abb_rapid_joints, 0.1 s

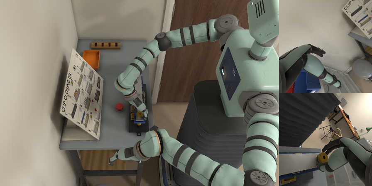R joints 67 22 -73 63 137 -91 -66, 426 -7 139, 0 0 -100, -73 68 0, 35, tips 13 16 104, 20 64 105, 6 63 105. L joints 86 86 -90 113 83 -58 73, 498 321 324, 0 0 -100, -100 0 0, 81, tips 13 10 103, 18 -89 104, 3 -90 105. Torso joints 368. Base. Camera 504 681 1195, -6 -61 -79, -100 3 5
T_ROB_R: MoveAbsJ [67.1,22.4,-73.0,62.8,137.4,-91.0,-65.9], vmax, fine, tool0;
T_ROB_R: g_MoveTo 35.1;
T_ROB_R: Set_thumb [12.7,15.6,104.4];
T_ROB_R: Set_index [20.1,63.6,105.5];
T_ROB_R: Set_middle [5.5,62.9,104.9];
T_ROB_L: MoveAbsJ [86.4,86.3,-90.4,112.6,82.9,-58.1,73.1], vmax, fine, tool0;
T_ROB_L: g_MoveTo 80.6;
T_ROB_L: Set_thumb [12.7,10.3,103.3];
T_ROB_L: Set_index [17.8,-89.0,104.3];
T_ROB_L: Set_middle [3.4,-89.5,105.2];
Set_torso [367.8];
Set_base [0.0,0.0,0.0];

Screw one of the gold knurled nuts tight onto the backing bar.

T_ROB_R: MoveAbsJ [67.2,22.3,-73.0,62.9,137.3,-90.9,-65.7], vmax, fine, tool0;
T_ROB_R: g_MoveTo 27.3;
T_ROB_R: Set_thumb [12.7,20.6,104.4];
T_ROB_R: Set_index [20.1,58.6,105.5];
T_ROB_R: Set_middle [5.5,59.3,104.9];
T_ROB_L: MoveAbsJ [86.3,86.3,-90.4,112.6,82.9,-58.0,73.0], vmax, fine, tool0;
Set_base [0.0,-0.1,0.0];
